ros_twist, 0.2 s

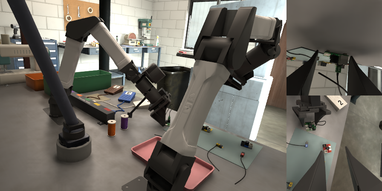R 441 -158 233, 10 73 -68, 74 41 54, 38. L 381 -20 11, 46 -56 -69, 77 64 0, 54. Camera -216 -507 367, 66 68 -31, 73 -67 8

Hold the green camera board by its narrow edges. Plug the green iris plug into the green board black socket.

right_twist: {linear: {x: 0.000, y: 0.000, z: 0.000}, angular: {x: 0.00, y: 0.00, z: 0.00}}
right_gripper: {position: 0.038}
left_twist: {linear: {x: -0.006, y: 0.005, z: 0.000}, angular: {x: 0.00, y: 0.00, z: 0.00}}
left_gripper: {position: 0.054}
